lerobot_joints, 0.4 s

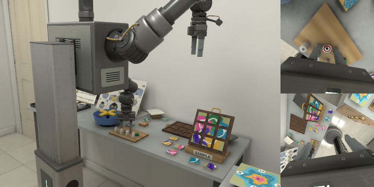R joints 153 43 -128 122 -77 42 -156, 402 -330 1338, 0 0 -100, -72 -70 0, 110. L joints 67 16 -113 96 -63 -25 30, 402 126 826, 0 0 -100, 67 -74 0, 44. Torso joints 884. Base. Camera -545 -888 1415, 70 67 -24, 69 -72 2
{"right_j1.pos": 153.4, "right_j2.pos": 43.2, "right_j3.pos": -127.8, "right_j4.pos": 122.1, "right_j5.pos": -76.9, "right_j6.pos": 41.7, "right_j7.pos": -155.7, "right_grip.pos": 100, "left_j1.pos": 67.1, "left_j2.pos": 16.1, "left_j3.pos": -112.8, "left_j4.pos": 95.9, "left_j5.pos": -62.9, "left_j6.pos": -24.7, "left_j7.pos": 30.2, "left_grip.pos": 40, "t1.pos": 884.4, "forward.pos": 0.0, "left.pos": 0.0, "turn_left.pos": 0.0}

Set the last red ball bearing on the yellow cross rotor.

{"right_j1.pos": 153.4, "right_j2.pos": 43.2, "right_j3.pos": -127.8, "right_j4.pos": 122.1, "right_j5.pos": -76.9, "right_j6.pos": 41.7, "right_j7.pos": -155.7, "right_grip.pos": 100, "left_j1.pos": 67.1, "left_j2.pos": 16.0, "left_j3.pos": -112.8, "left_j4.pos": 95.9, "left_j5.pos": -62.8, "left_j6.pos": -24.8, "left_j7.pos": 30.3, "left_grip.pos": 3, "t1.pos": 884.3, "forward.pos": 0.0, "left.pos": 0.0, "turn_left.pos": 0.0}
